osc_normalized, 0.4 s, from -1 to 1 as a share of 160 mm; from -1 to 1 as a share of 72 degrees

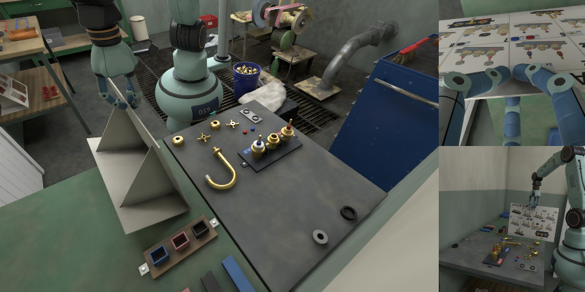R 288 -339 288, 0 -1 -100, 82 -57 1, 9, tips 0 -10 145, 10 4 147, -13 9 145. Base. Camera 792 -408 600, -57 39 -72, 57 82 0

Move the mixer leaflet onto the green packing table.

[-0.014, -0.216, -0.052, 0.000, 0.000, 0.000, 0.57, 0.000, -0.088, 0.005, 0.086, 0.051, 0.003, -0.083, 0.041, 0.008, 0.000, 0.000, 0.000]
